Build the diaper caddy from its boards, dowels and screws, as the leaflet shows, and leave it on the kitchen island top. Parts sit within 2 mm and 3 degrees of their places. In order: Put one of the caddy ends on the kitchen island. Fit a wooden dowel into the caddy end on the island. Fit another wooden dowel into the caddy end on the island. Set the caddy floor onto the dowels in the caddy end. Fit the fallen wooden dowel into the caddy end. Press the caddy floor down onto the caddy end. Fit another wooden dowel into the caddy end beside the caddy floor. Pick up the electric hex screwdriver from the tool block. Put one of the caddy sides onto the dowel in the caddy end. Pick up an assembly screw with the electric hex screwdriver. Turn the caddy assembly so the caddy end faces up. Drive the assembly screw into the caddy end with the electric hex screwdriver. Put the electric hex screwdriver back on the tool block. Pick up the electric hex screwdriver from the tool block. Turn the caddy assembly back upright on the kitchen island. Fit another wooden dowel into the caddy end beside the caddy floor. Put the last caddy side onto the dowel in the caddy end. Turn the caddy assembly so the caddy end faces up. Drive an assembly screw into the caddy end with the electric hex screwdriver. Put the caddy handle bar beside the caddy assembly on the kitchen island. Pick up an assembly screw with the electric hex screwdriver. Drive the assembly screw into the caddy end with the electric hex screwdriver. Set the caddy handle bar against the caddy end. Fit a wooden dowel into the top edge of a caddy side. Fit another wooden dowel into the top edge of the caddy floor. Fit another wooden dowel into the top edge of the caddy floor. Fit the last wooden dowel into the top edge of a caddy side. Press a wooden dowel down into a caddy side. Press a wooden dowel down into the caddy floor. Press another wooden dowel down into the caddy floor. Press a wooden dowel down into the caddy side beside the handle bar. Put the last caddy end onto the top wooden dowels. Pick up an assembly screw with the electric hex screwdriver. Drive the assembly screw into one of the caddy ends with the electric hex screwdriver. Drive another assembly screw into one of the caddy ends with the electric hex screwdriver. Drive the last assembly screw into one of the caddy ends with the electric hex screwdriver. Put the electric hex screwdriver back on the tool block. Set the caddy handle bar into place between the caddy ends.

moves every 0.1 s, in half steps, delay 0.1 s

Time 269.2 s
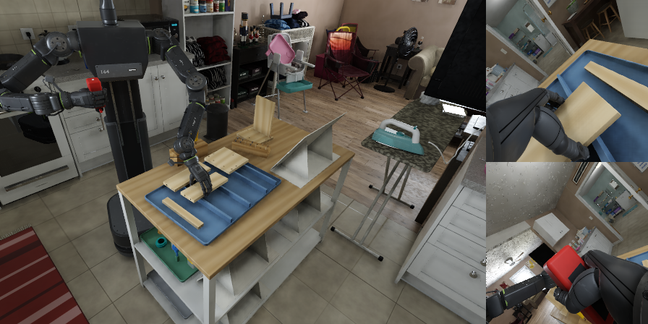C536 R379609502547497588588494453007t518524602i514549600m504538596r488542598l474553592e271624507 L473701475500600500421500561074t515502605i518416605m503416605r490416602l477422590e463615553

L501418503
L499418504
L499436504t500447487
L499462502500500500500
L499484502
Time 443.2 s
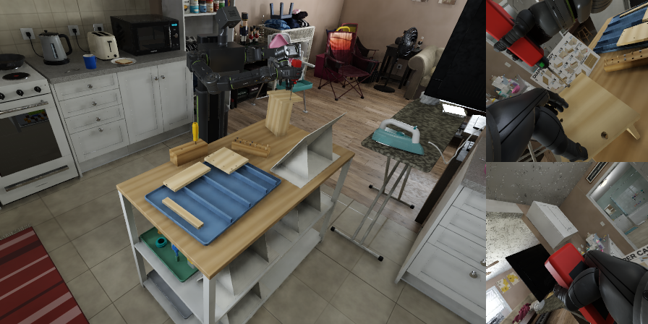C536 R591613639571501570569480430003t520528601i515549597m504538594r489541597l475552592e472639630 L577648664500600500456500590070t512502604i517420605m503419605r489419602l476418589e598614754

R496502502
R496502502
R496502502
R496504502
hold
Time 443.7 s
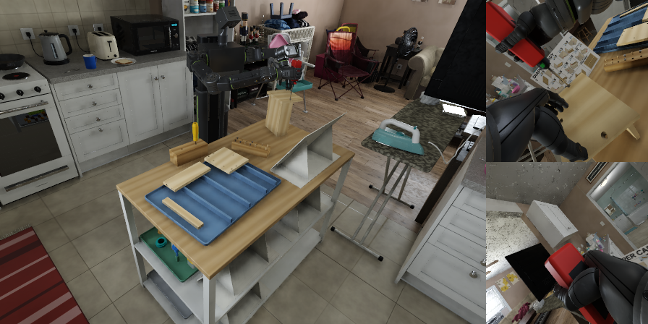C536 R590613639571502570569479430003t520528601i515549597m504538594r489541597l475552592e472640631 L577648664500600500456500590070t512502604i517420605m503419605r489419602l476418589e598614754

hold
R496504499500500500500
hold
hold
R497504501
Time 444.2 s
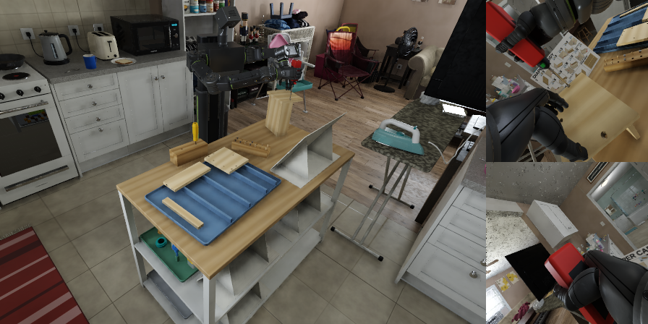C536 R590613639571502570569479431003t521528601i515549597m504538594r489541597l475552592e472640631 L577648664500600500456500590070t512502604i517420605m503419605r489419602l476418589e598614754

hold
hold
hold
hold
hold
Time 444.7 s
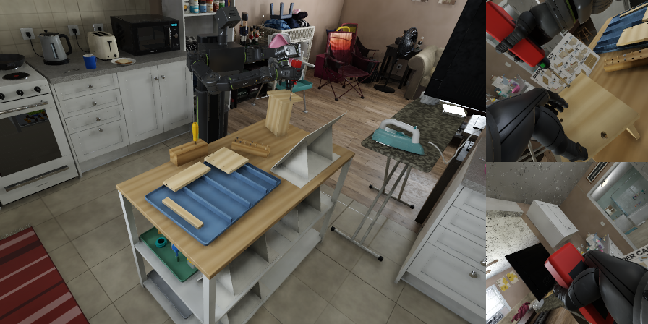C536 R590613639571502570569479431003t521528601i515549597m504538594r489541597l475552592e472640631 L577648664500600500456500590070t512502604i517420605m503419605r489419602l476418589e598614754

hold
hold
hold
hold
hold
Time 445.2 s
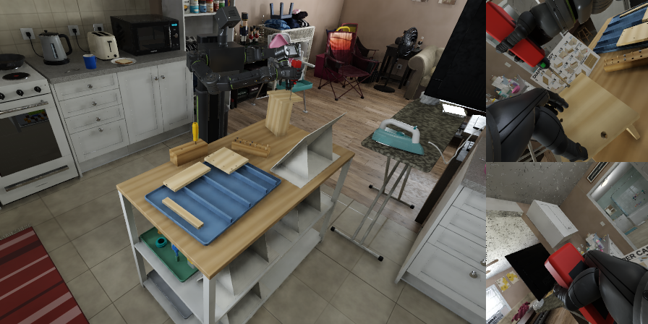C536 R590613639571502570569479431003t521528601i515549597m504538594r489541597l475552592e472640631 L577648664500600500456500590070t512502604i517420605m503419605r489419602l476418589e598614754

hold
hold
hold
hold
hold
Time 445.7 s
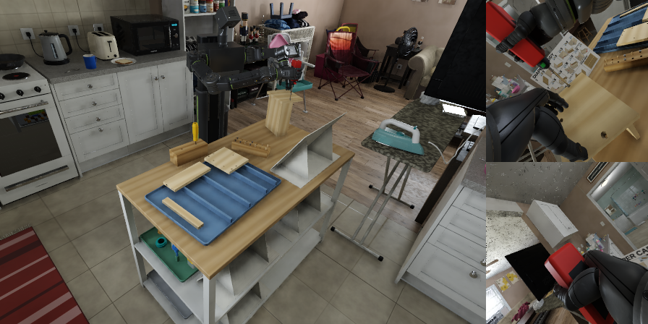C536 R590613639571502570569479431003t521528601i515549597m504538594r489541597l475552592e472640631 L577648664500600500456500590070t512502604i517420605m503419605r489419602l476418589e598614754

hold
hold
hold
hold
hold
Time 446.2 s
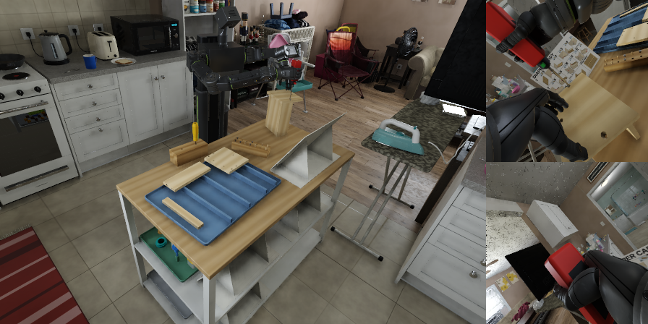C536 R590613639571502570569479431003t521528601i515549597m504538594r489541597l475552592e472640631 L577648664500600500456500590070t512502604i517420605m503419605r489419602l476418589e598614754

hold
hold
hold
hold
hold
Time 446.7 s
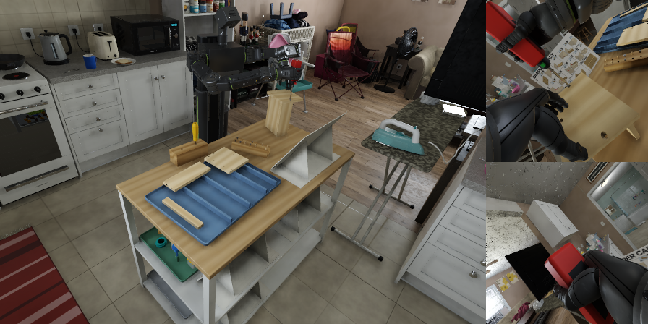C536 R590613639571502570569479431003t521528601i515549597m504538594r489541597l475552592e472640631 L577648664500600500456500590070t512502604i517420605m503419605r489419602l476418589e598614754

hold
hold
hold
hold
hold
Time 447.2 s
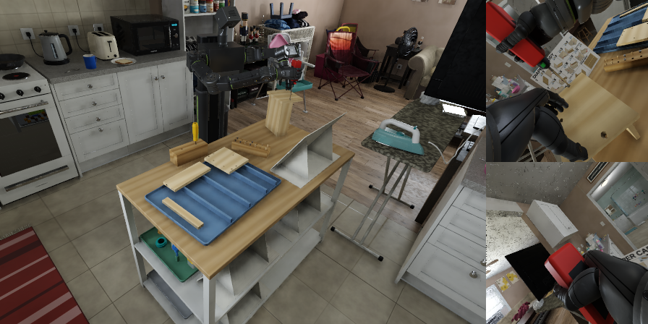C536 R590613639571502570569479431003t521528601i515549597m504538594r489541597l475552592e472640631 L577648664500600500456500590070t512502604i517420605m503419605r489419602l476418589e598614754

hold
hold
hold
hold
hold
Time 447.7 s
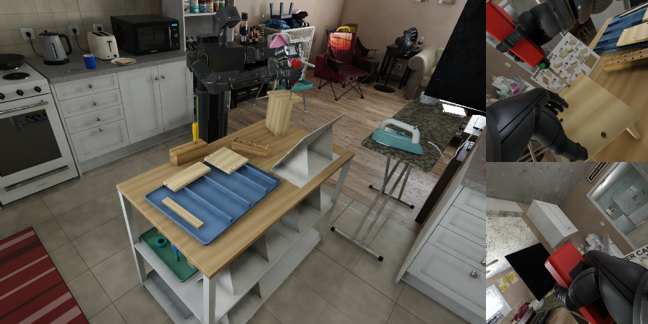C536 R590613639571502570569479431003t521528601i515549597m504538594r489541597l475552592e472640631 L577648664500600500456500590070t512502604i517420605m503419605r489419602l476418589e598614754

hold
hold
hold
hold
hold
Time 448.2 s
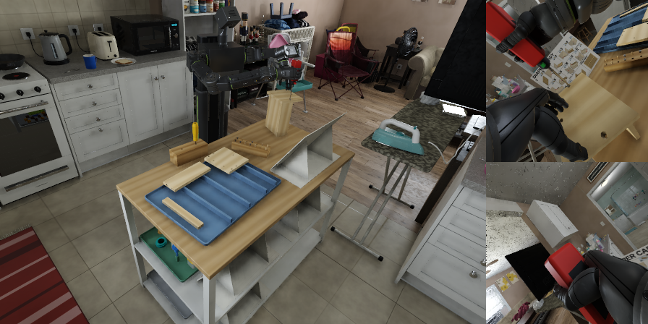C536 R590613639571502570569479431003t521528601i515549597m504538594r489541597l475552592e472640631 L577648664500600500456500590070t512502604i517420605m503419605r489419602l476418589e598614754

hold
hold
hold
R497504501
R499504502
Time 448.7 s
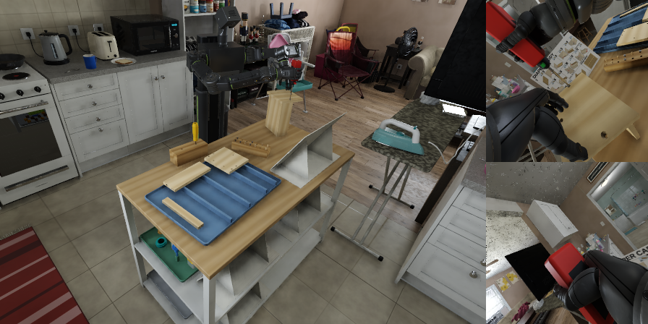C536 R590613639571502570569479431003t521528601i515549597m504538594r489541597l475552592e472640631 L577648664500600500456500590070t512502604i517420605m503419605r489419602l476418589e598614754

hold
R501504503
hold
hold
R499504502
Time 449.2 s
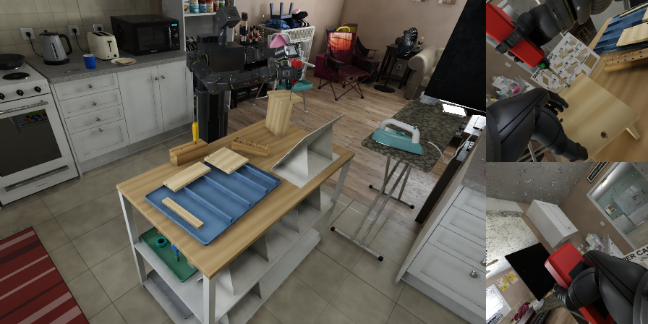C536 R591613639571502570569479431003t521528601i515549597m504538594r489541597l475552592e473640631 L577648664500600500456500590070t512502604i517420605m503419605r489419602l476418589e598614754

hold
hold
hold
hold
hold
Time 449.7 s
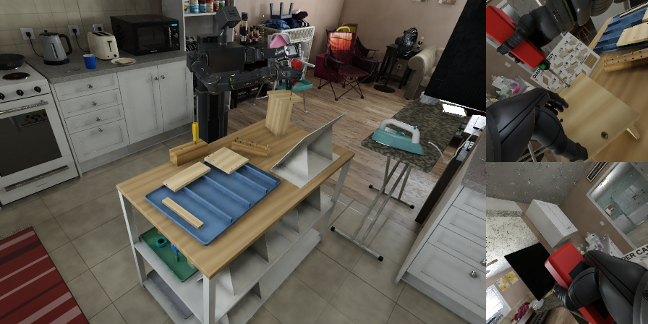C536 R591614639571502570569480431003t521527601i515549597m504538594r489541597l475552592e473640631 L577648664500600500456500590070t512502604i517420605m503419605r489419602l476418589e598614754

R496498502
hold
hold
hold
hold
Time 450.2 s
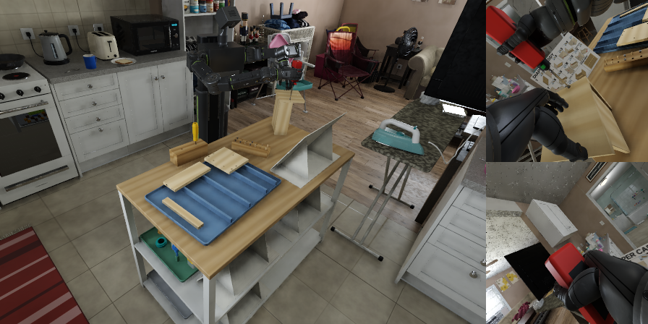C536 R591614639571502570569480430003t521528601i515549597m504538594r489540597l475552592e473640631 L577648664500600500456500590070t512502604i517420605m503419605r489419602l476418589e598614754

hold
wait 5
L493500495501508498500
L489502488501516498500e498492492
L482506480500526500500e496486488
L477506474500534500500
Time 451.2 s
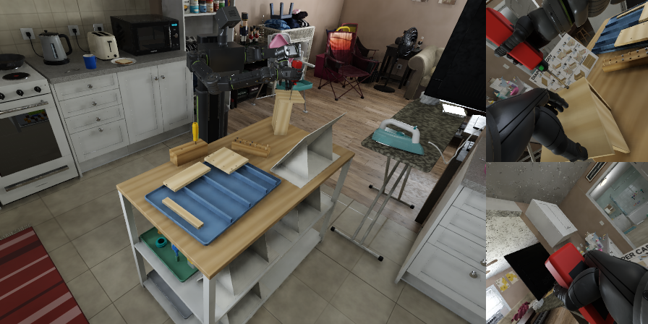C536 R591614639571502570569480430003t521528601i515549597m504538594r489540597l475552592e473640631 L576648663500600500461500592070t512502604i517420605m503419605r489419602l476418589e598613753

L474508470500540500500
R493498503 L476510471500540500500
L482520477500530500500
R493498503 L486526488500518500500
R493498503 L493526495
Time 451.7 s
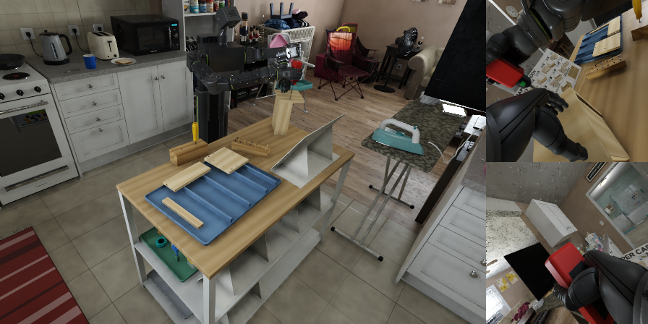C536 R591614639571502570569480430003t521528601i515549597m504538594r489540597l475552592e472640631 L572651657500600501486499599070t512502604i517420605m503419605r489419602l476418589e598614749

L496520499
R492498504 L497514501
L497512501
L497514501500500500500
L497516501
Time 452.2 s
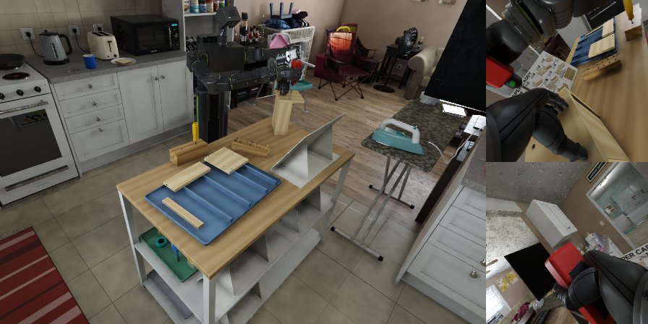C536 R590614639571502570569479430003t521528601i515549597m504538594r489540597l475552592e472640631 L571654657501600500487500599070t512502604i517420605m503419604r489419602l476418589e598616749

R497498501 L499520502
L499524502i500499500m500500501
hold
R498498499 Lm500500502
Li501499500
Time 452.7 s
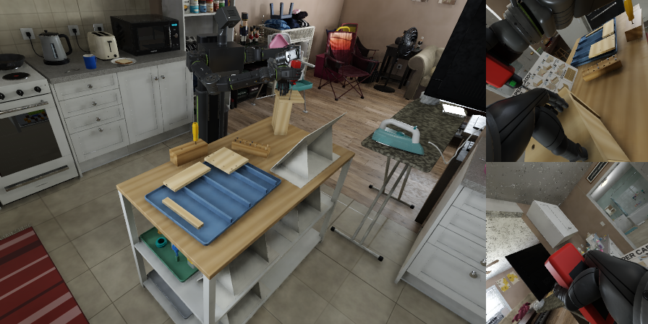C536 R590614639571502570569479431003t520528601i515549597m504538594r489541597l475552592e472641631 L571654657501600499488501599070t512502604i517420605m503419604r489419602l476418589e598616749

hold
Lm501500502
L499524502
hold
Lt501498501
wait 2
Lm500499503
R501498498
R502500497 Li499500500m500498503
Lt501497500
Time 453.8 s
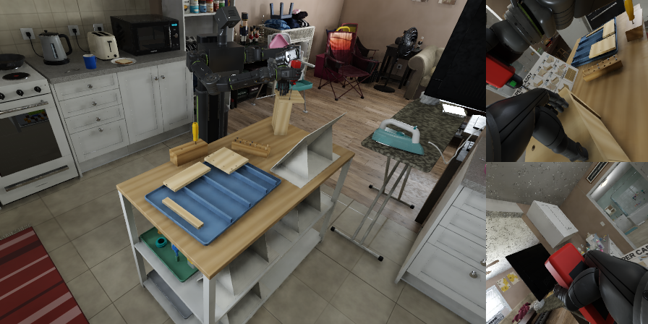C536 R590614639571501570569479430003t520528601i515549597m504538594r489540597l475552592e472641631 L571654657501600498487502599071t512502605i518419605m503420605r489419602l476418589e598616749

R502500497
Lt500494501i500503501m500501501
R501500498 Lt501487501i500507501m500504500
Lt501484501i500508501
Lt501485501
